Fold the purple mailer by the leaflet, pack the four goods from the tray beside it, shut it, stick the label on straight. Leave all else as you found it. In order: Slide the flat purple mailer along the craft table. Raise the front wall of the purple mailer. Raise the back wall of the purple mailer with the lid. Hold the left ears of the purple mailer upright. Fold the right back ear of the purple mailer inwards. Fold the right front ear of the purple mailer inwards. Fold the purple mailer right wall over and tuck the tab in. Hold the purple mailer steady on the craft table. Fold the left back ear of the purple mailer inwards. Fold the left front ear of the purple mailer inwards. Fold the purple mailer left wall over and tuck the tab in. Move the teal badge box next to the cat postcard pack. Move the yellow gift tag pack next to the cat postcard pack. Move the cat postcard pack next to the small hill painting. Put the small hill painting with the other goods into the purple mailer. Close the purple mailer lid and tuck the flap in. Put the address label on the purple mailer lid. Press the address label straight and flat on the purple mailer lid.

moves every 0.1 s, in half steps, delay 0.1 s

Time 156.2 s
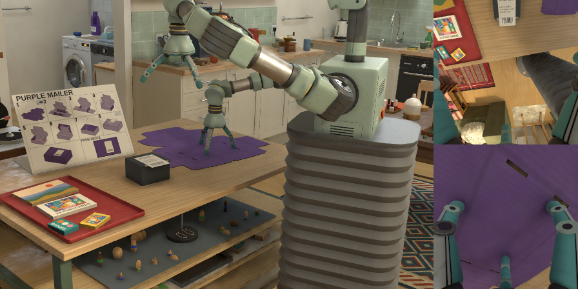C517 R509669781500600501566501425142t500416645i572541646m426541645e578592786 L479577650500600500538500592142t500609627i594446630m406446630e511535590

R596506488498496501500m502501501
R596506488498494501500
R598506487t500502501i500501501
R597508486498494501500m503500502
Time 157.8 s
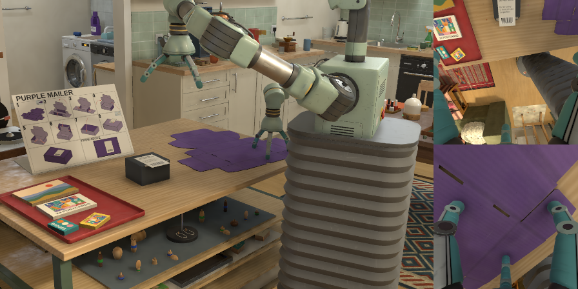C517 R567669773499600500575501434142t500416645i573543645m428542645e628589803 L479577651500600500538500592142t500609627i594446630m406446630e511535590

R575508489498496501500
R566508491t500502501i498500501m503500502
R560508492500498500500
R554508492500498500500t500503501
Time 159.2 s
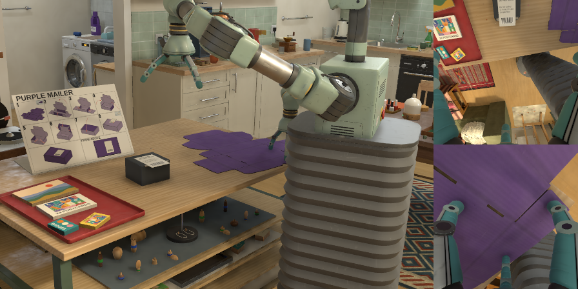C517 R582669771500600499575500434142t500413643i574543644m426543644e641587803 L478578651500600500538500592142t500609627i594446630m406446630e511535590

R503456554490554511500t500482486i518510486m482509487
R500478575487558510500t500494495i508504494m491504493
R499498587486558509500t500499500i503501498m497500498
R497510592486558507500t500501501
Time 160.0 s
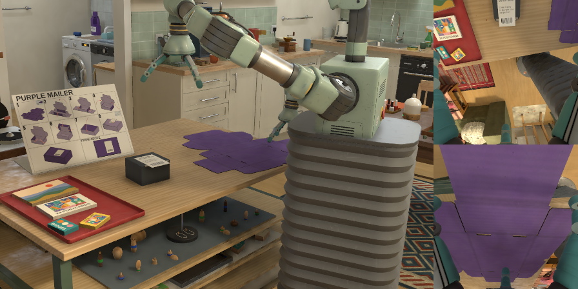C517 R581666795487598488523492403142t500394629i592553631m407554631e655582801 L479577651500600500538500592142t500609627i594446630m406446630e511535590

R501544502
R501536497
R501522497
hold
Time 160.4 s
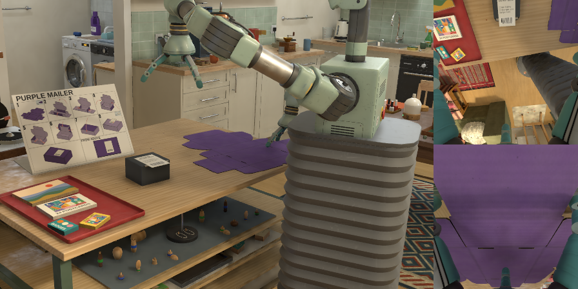C517 R581674796486598487520490402142t500394629i592553631m407554631e653584801 L479577651500600500538500592142t500609627i594446630m406446630e511535590

hold
hold
hold
R501494497t500509508i492495506m507496505
R501492497t500512510i489494508m510494507
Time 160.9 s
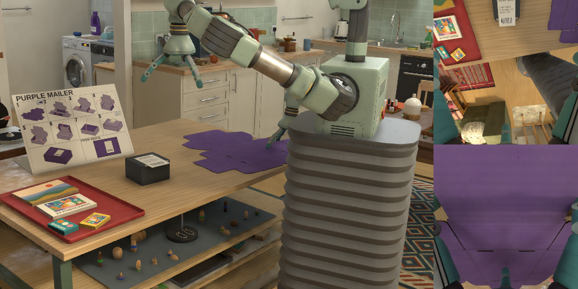C517 R581674796486598488520491402142t500396631i591552632m408553632e653584801 L479577651500600500538500592142t500609627i594446630m406446630e511535590

R502490499t500511509i494496505m510494507
R502490499t500500499i501501499m498501498
R502490499t500500499i498497501m499501499
R506490499t500502500i495495503m501500500
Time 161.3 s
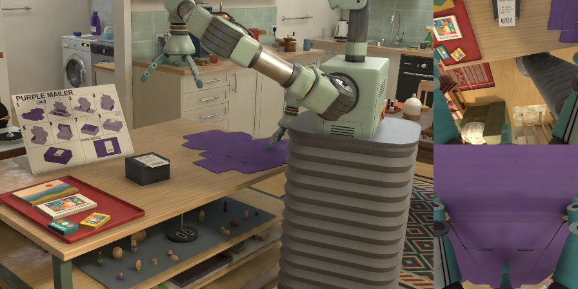C517 R581673796486598488520491402142t500401635i587552634m414549636e653584801 L479577651500600500538500592142t500609627i594446630m406446630e511535590

R523492498502496499500t500505503i493495505m505498503
R541494498502494499500t500505504m504497503
R556496496500492500500m503498502
R562498495500490500500i497495503
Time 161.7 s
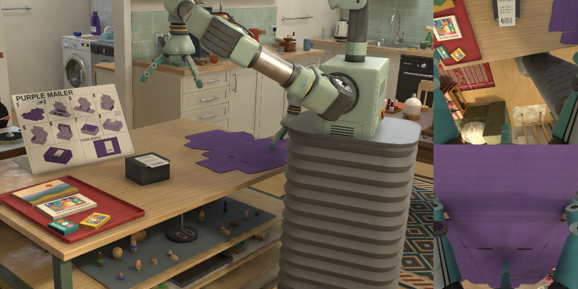C517 R585673796487598488522491403142t500402636i584551636m418547638e656583800 L479577651500600500538500592142t500609627i594446630m406446630e511535590

R564498494500488500500
R564500494500488500500
R560498496500490500500
R557500495500490500500i498494503
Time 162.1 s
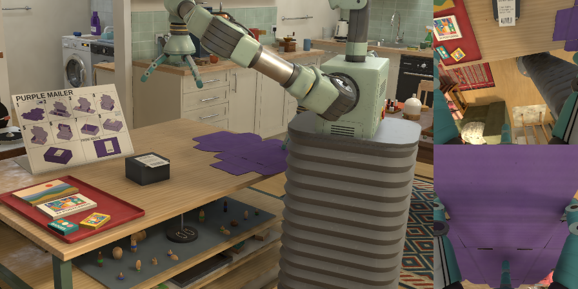C517 R597673796487598487529491405142t500402636i584551636m419547639e665579797 L479577651500600500538500592142t500609627i594446630m406446630e511535590

R556498496500492500500e537490485 Le498500505
R553498495500492500500
R548498495500492500500
R548500493500492500500
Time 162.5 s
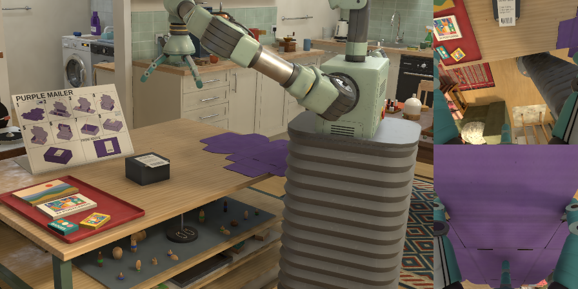C517 R605673796488598486533491406142t500402636i585550636m419547639e670577795 L479577651500600500538500592142t500609627i594446630m406446630e511535590

R544500495500492500500
R540498497500492500500
R530498497
Rt499504502i496493503
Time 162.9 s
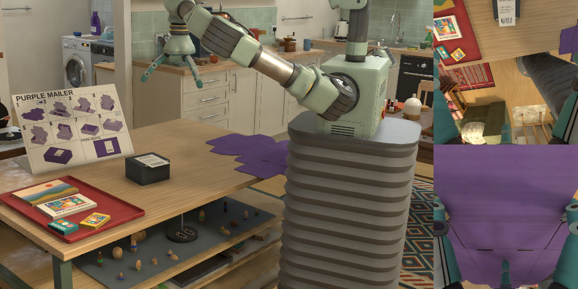C517 R612673795488598486537491407142t500402636i585550636m419547639e675575792 L479577651500600500538500592142t500609627i594446630m406446630e511535590

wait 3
Rt499504502i498496502
Rt500501501i499499501
Rt500499500i501500500m499500500
Rt500498498i502501499m498501498
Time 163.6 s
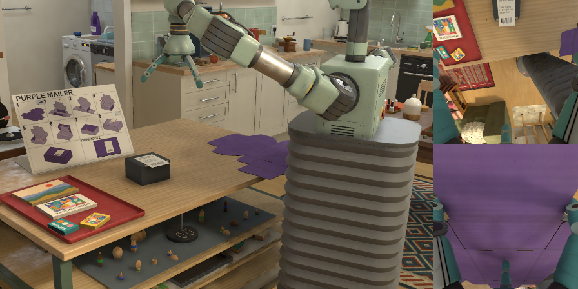C517 R613673795489598486537491408142t500400635i586550635m418547639e676574792 L479577651500600500538500592142t500609627i594446630m406446630e511535590

Rt500497497i503502498m496502497
Rt500496496i504502498m495503497
Rt500492493i508504495m489507493
Rm490506493
Ri504502497
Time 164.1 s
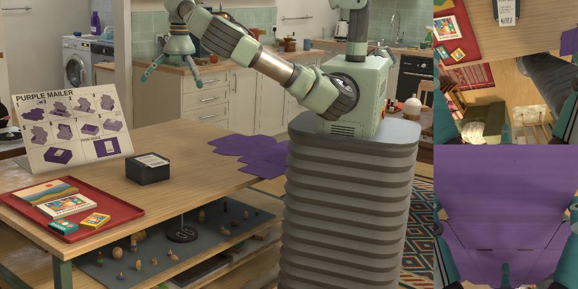C517 R613673795489598486537491408142t500393629i593554631m409552633e676574792 L479577651500600500538500592142t500609627i594446630m406446630e511535590

Rt500499499m497502497
Ri501500499
R501498497
R501492497
R501458497
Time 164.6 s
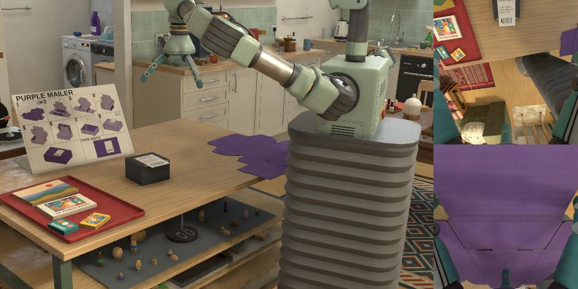C517 R613673795489598486537491408142t500392627i595555629m405555629e676574792 L479577651500600500538500592142t500609627i594446630m406446630e511535590

R496424495 L503504496500496500500
R463424478504494500500 L517526494503476501500
R428448459509486500500 L532554492504454500500
R398472442511480499500 L544574490506436499500
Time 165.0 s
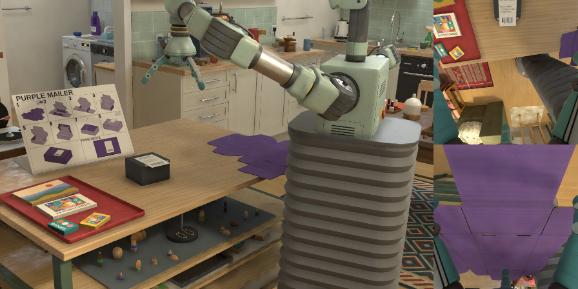C517 R608663793489599487540493409142t500392627i595555629m405555629e677573791 L481581651500600501528499596142t500609627i594446630m406446630e510538588

R385480439513480499500 L545584492506430499500
R382484436513480499500 L548586493507428497500
R384484437512480501500 L549584492507428497500
R386484436512480501500 L553584491507426497500
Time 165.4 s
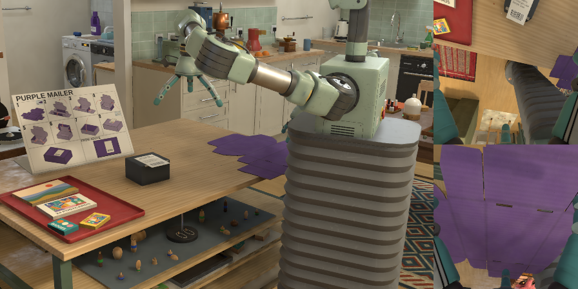C517 R589661783491599493551499414142t500392627i595555629m405555629e660580799 L488596650500600504487496599142t500609627i594446630m406446630e508550581

R386482436511480499500e360544530 L553582491507426497500
R384482435513478499500e348534525 L553584491506426495500
R384482435513478499500 L549584492506426495500
R384482437513478499500 L549586492507426492500
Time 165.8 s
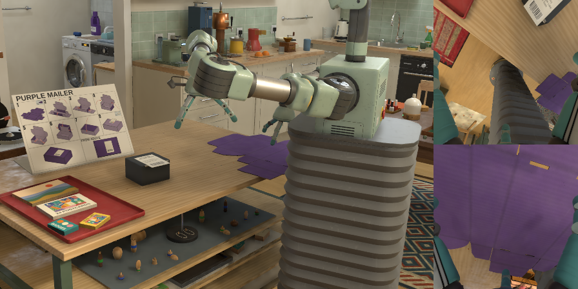C517 R572659774492600498560503420142t500392627i595555629m405555629e643585803 L496608649499600507452494587142t500609627i594446630m406446630e507558577

R384482437512480497500 L549584492508428494500
R386484436512480497500 L551584491507428492500
R386484436512480497500 L551584491507428492500
R386484436512478497500 L549584492507426492500
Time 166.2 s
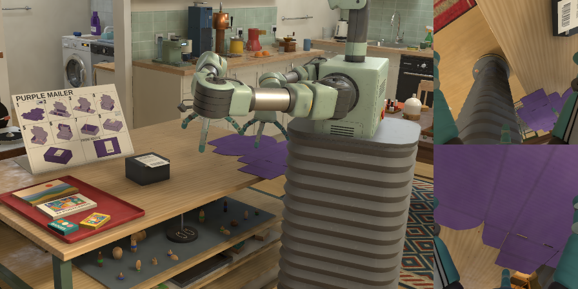C517 R550656763494600504570507429142t500392627i595555629m405555629e610588801 L505625648499599511417493556142t500609627i594446630m406446630e507573572

R384482437512478497500 L549584492507426490500
R386484436512480497500 L550584494507428490500
R386484436512480497500 L552584493507428490500
R386484436512480497500 L552584493508428489500
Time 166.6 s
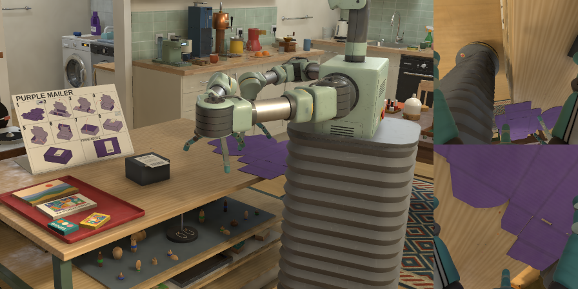C517 R533654754495599510577510437142t500392627i595555629m405555629e592587794 L512638648499599514402496522142t500609627i594446630m406446630e508582570

R384482437511478495500 L552584493507428488500
R387482438511478495500 L550584494507428488500
R387482438511480495500 L550584494507428488500
R387484438509480496500 L550584494507428488500
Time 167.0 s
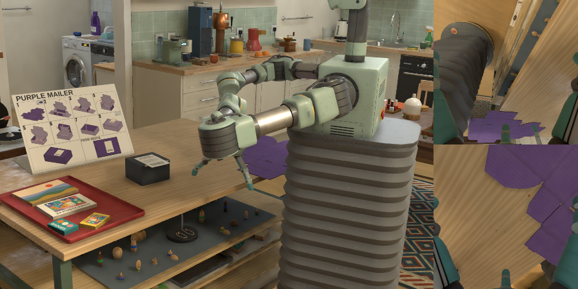C517 R513652743497599515585510448142t500392627i595555629m405555629e571584781 L520652647499598518402503480142t500609627i594446630m406446630e511594567

R393484442509480496500 L548580495507432488500
R425488458 L536556496505452491500
R461492478504492500500 L522528499502474495500
hold
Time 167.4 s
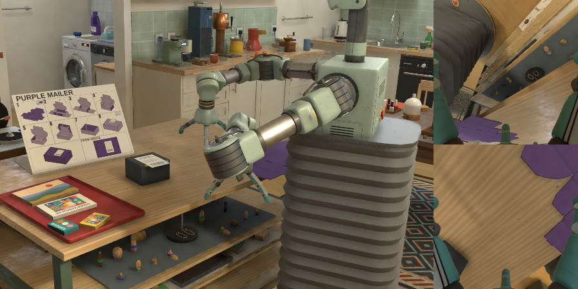C517 R497650734499598520590510457142t500392627i595555629m405555629e555581764 L526665646499598521415510448142t500609627i594446630m406446630e516606565

hold
hold
hold
hold
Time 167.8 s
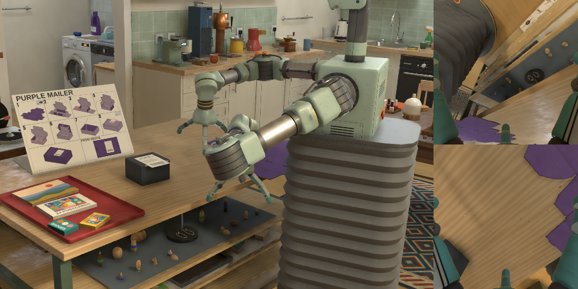C517 R496650734498598520590511458142t500392627i595555629m405555629e554581762 L527665646499598521416510446142t500609627i594446630m406446630e517608565

hold
R503498501 L504496500
R504498503
hold
hold
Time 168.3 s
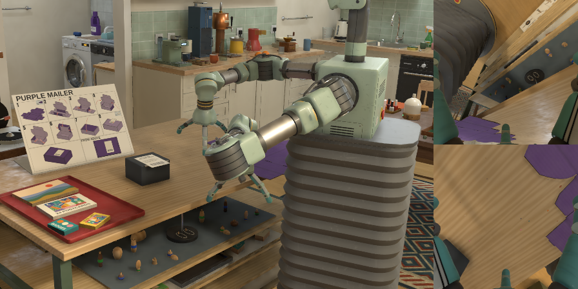C517 R496650734498598520590511458142t500392627i595555629m405555629e554581763 L527665646499598521416510446142t500609627i594446630m406446630e517608565

hold
hold
B499498500
B494492500
B487484499
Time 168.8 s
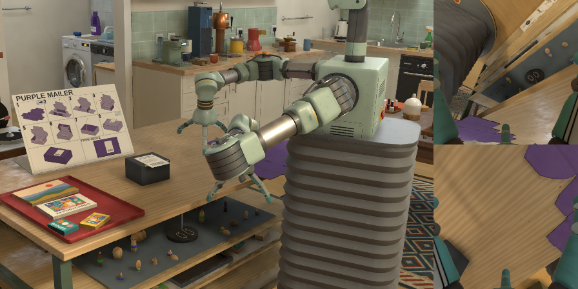C517 R496650734498598520590511458142t500392627i595555629m405555629e556581763 L527665646499598521416511446142t500609627i594446630m406446630e518608566

B481476499
B475468498
B469461498
B465456497
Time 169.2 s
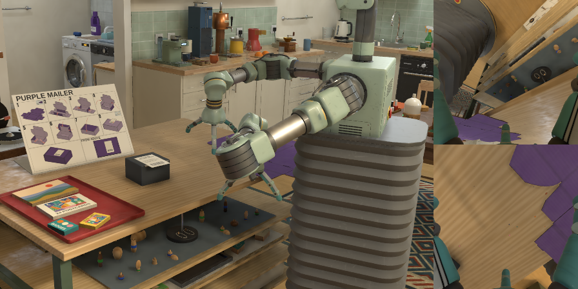C517 R509650742498598520590511458142t500392627i595555629m405555629e571581773 L540665654499598521416510446142t500609627i594446630m406446630e532608575

B462452497
B459449497
B458447498
B458447498
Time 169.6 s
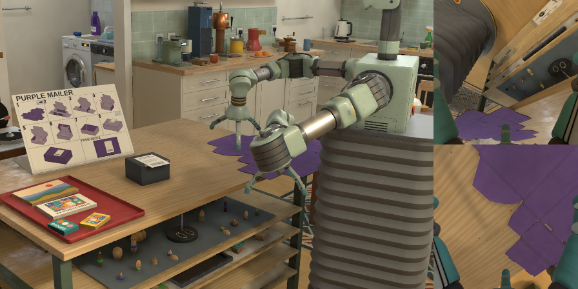C517 R530650754498598520590511457142t500392627i595555629m405555629e589581782 L561665666499598521416510447142t500609627i594446630m406446630e549608585

B459448497
B460450497
B463453497
B468459498
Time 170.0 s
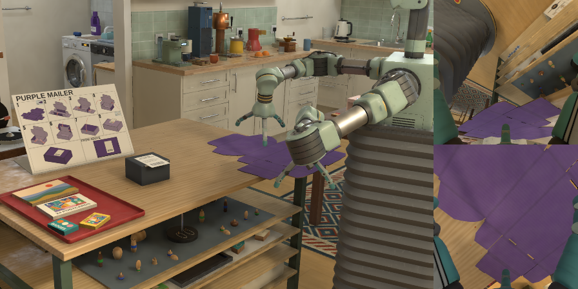C517 R559650771498598520589511456142t500392627i595555629m405555629e621581799 L589665682499598521415510448142t500609627i594446630m406446630e579608602

B473465498
B478472499
B484480499
B491489499
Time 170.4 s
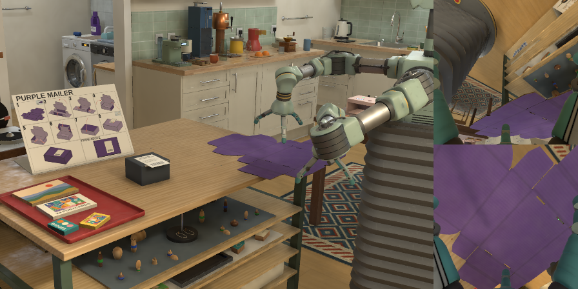C517 R575650780498598520589511456142t500392627i595555629m405555629e633581806 L603665690499598520415510448142t500609627i594446630m406446630e591608609

hold
hold
hold
hold
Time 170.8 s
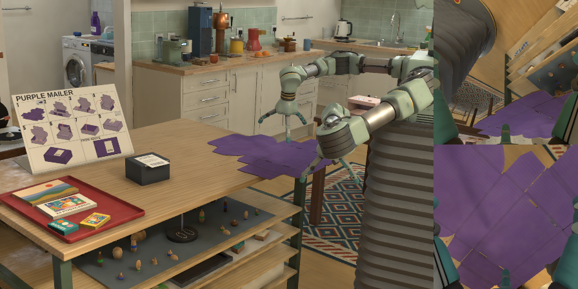C517 R577650781498598520589511456142t500392627i595555629m405555629e636581807 L606665692499598521415510448142t500609627i594446630m406446630e594608611

hold
hold
hold
hold
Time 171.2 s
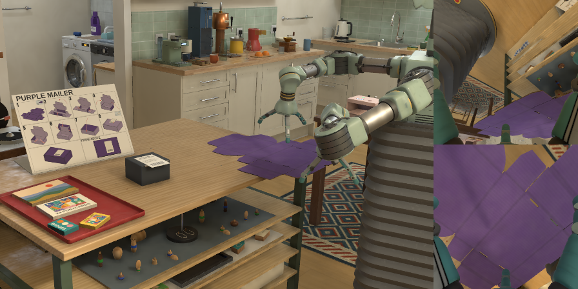C517 R577650781498598520589511456142t500392627i595555629m405555629e637581808 L606665691499598521415510448142t500609627i594446630m406446630e594608611

hold
R500528500 L499542503
R498558501 L497586504
R497584504 L498620505
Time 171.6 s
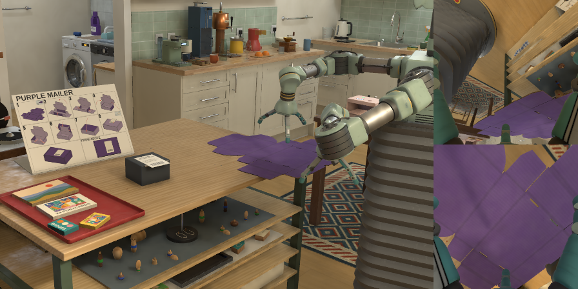C517 R577652781499598520589511456142t500392627i595555629m405555629e636583807 L606668692499598521415510448142t500609627i594446630m406446630e595611611

R495588503 L494622507
R498578501500500500500 L493588519
R500564500 L491546533
R503554501 L490514544
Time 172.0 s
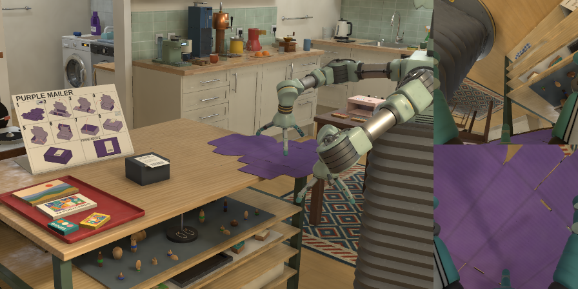C517 R576665781499598520589510456142t500392627i595555629m405555629e636591805 L605686693500598520415511448142t500609627i594446630m406446630e598618612

R504546503 L491496546500498500500
R507544501 L499468531497494499500e474492539
R506538499508500498500 L507438514493490499500m498499499e469474532
Rm502497503 L509414509487484500500m497499498e458460542
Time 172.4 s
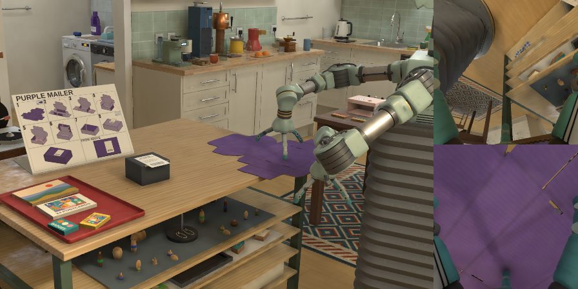C517 R576670781498599514589508455142t500392627i595555629m403557626e637596805 L604685700499598520416510447142t500609627i594446630m408446631e595620619

L508404512481478498500m496499496
Rm503496504 L499402522479472497500m495499495
Rm504495505 L492404535476468496500m493498493
R508524494m504494505 L479416550478466495500m491497492
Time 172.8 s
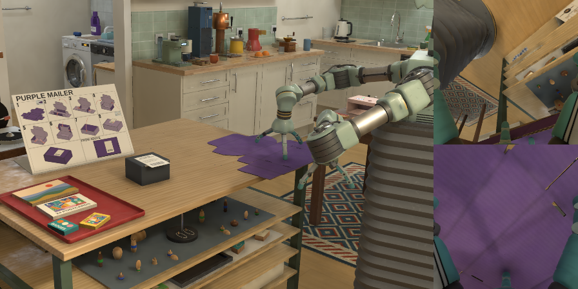C517 R575671782498599512589507455142t500392627i595555629m402558626e637596806 L605671702499600509423505436142t500609627i594446630m409447633e587613631

Rm505494506 L469432561482464495500m491497492
Rm505494506 L460458574485460496500m492496492
L457480578487460495500m490496491
Rm506494506 L465494558492470497500m488496489
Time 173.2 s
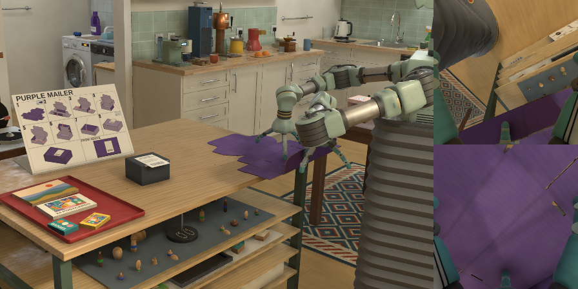C517 R576671781498599512589507455142t500392627i595555629m402557627e637596806 L601662709501600498436499423142t500609627i594446630m410446633e582608643

L480498529m488497489
Rm506493506 L502496486503504501500m492498492
Rm507493506 L521496455509520505500
L533506434511532506500m497500496
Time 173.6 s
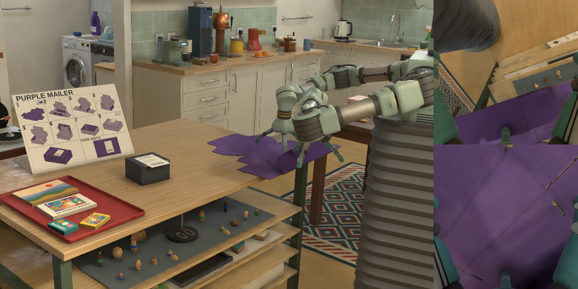C517 R576671781498599511589507456142t500392627i595555629m403556627e637596806 L598661716503600495445497417142t500609627i594446630m401443625e581608651

R505518497m506494506 L536514430513534505500m500500499
R507482501 L528498447508526503500m500500499
R508440507 L515470471504514500500
R521416530 L507448490502506499500m497498497
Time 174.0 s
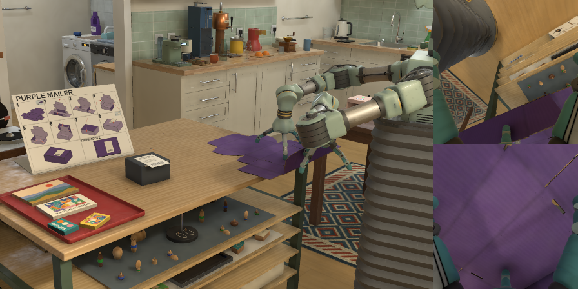C517 R576670781498599512589507456142t500392627i595555629m405554629e637595806 L603662706499600502431501428142t500609627i594446630m404446629e583609638

R537408560m501500501 L504438498500504500500m498498497
R558428590m497504497 L500438509496506502500m498498497
R568450607m496505496 L491444519493510503500m500499499
R569470618498504501500 L482458533488512503500m499499499
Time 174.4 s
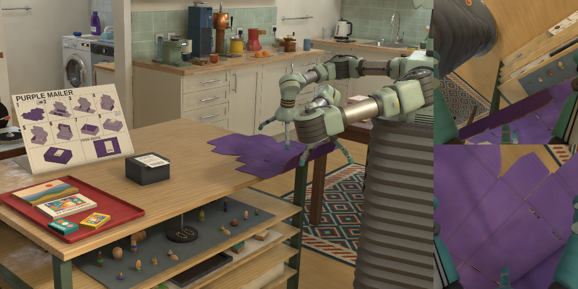C517 R582656791499598520589510456142t500392627i595555629m407553631e644583817 L603653705499600502428501431142t500609627i594446630m405446629e580601639

R564484618495510503500 L472472540486516504500
R550500607486524507500 L467480547485516505500m499499499
R538514590478536510500 L465484547485518505500
R528524579474546515500 L465486547485518505500
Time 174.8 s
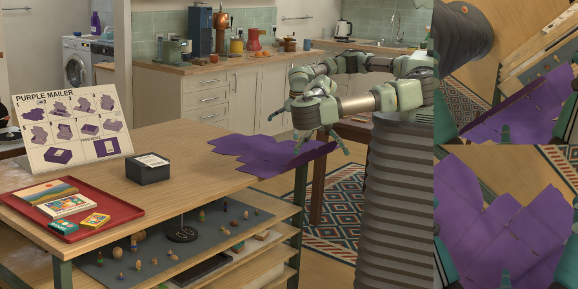C517 R590654808498598517587510451142t500392627i595555629m405555629e655582827 L598648711497600496423495437142t500609627i594446630m404445629e578596647

R524528575472550515500 L465486547485518505500
R522530571472550515500 L465486547485516505500
R522530571470550516500 L467486547485516505500
R521530569471550518500 L467486547484518508500
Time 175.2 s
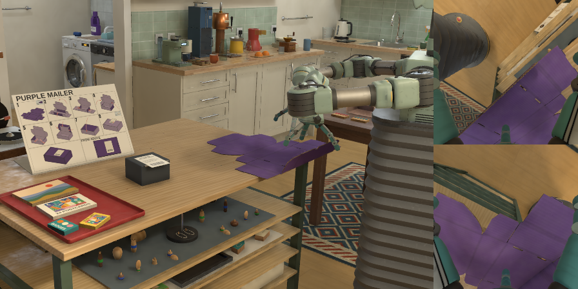C517 R595659822492600501566506425142t500392627i595555629m405555629e670591836 L591646720493599486416487447142t500609627i594446630m405445629e577587662

R520530570471550518500 L465486547484518508500
R521530569473550517500 L465486547486518507500
R521530569472550515500 L464486546485516505500
R521530569470550516500 L466486545485518505500
